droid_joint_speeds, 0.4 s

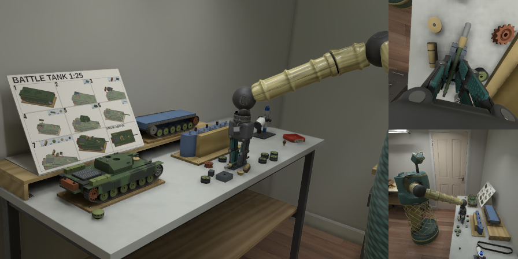R joints 125 59 34 98 -75 -63 -60, 725 -492 28, 0 0 -100, 100 -5 0, 21. Torso joints 625. Camera 119 772 512, 52 -81 -26, -83 -55 7

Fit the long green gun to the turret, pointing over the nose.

[0.00, 0.00, 0.00, 0.00, 0.00, 0.00, 0.00, 0.92, 0.000]
